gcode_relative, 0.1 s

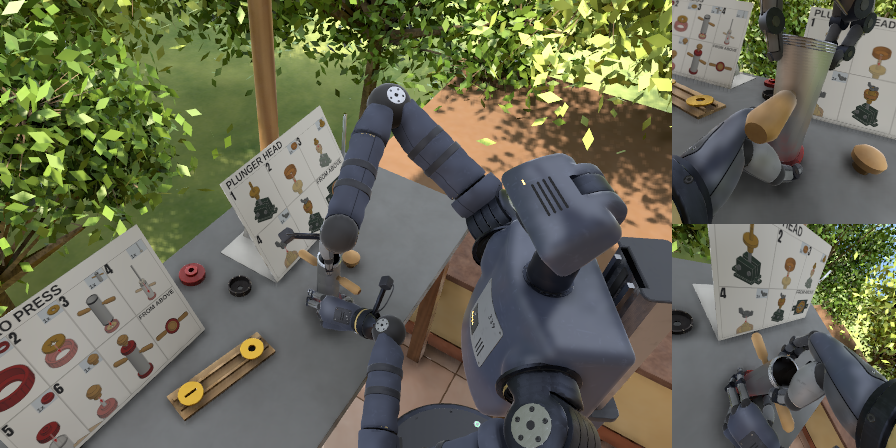R 419 -222 980, 0 0 -100, 8 -100 0, 47, tips 15 16 124, 25 77 125, 6 78 125, -10 41 57, -22 41 52. L 412 -224 839, 18 -75 -63, -98 -6 -21, 65, tips 19 -14 125, 21 -98 125, 1 -90 130, -10 -40 67, -22 -39 59. Base. Camera 384 550 1858, 2 -71 -70, -100 -6 3

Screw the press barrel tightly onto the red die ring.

T1 G91 G1 X0.0 Y-0.6 Z0.8 A0.1 B0.3 C-10.3 S32.3
T1 M100 (thumb) 1.2 0.3 0.1
T1 M100 (ring) -0.9 1.5 -1.1
T1 M100 (little) -0.6 1.7 -1.6
T2 G91 G1 X0.0 Y0.0 Z0.0 A0.0 B0.0 C0.0 S50.4
